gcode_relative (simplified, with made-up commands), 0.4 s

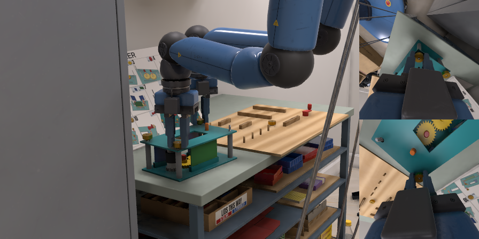R 487 -117 95, 0 0 -100, 69 72 0, 22. L 426 100 97, 0 0 -100, 97 24 0, 23. Base. Camera -204 1116 451, 51 -83 -24, -86 -51 -4

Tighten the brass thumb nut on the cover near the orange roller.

T1 G91 G1 X0.1 Y0.3 Z-0.2 A0.0 B0.0 C-45.2 S0.0
T2 G91 G1 X0.4 Y0.1 Z-0.2 A-0.2 B0.4 C-45.1 S0.0
